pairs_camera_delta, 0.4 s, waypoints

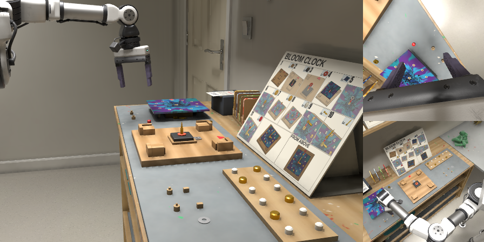R -156 -129 1262, 10 95 28, -96 3 26, 88. Base. Camera 1182, 0 -96 -27

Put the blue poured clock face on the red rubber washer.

position x=+2 y=-13 z=+18 rotation rx=+0.3 ry=-20.5 rz=-20.4 | base forward=+0 left=+0 turn_left=+0.0
